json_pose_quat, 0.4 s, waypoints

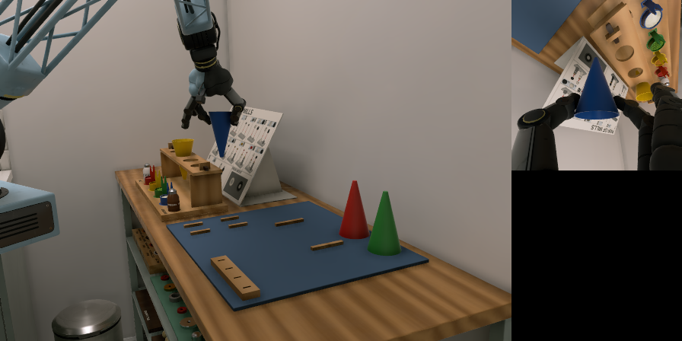R 753 -12 263, 50 22 -84, -34 94 5, 53, tips 0 -39 176, 30 100 174, 0 37 178, -30 94 176. Base. Camera -261 -901 411, 78 59 -22, 60 -80 -4
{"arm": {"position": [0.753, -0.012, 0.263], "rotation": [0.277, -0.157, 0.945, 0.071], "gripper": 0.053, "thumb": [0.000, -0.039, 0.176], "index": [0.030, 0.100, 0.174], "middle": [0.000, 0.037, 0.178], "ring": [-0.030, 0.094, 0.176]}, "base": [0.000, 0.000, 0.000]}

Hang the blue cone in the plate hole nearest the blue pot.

{"arm": {"position": [0.727, 0.043, 0.255], "rotation": [0.336, -0.121, 0.931, 0.076], "gripper": 0.038, "thumb": [0.000, -0.027, 0.173], "index": [0.030, 0.098, 0.175], "middle": [0.000, 0.018, 0.174]}}
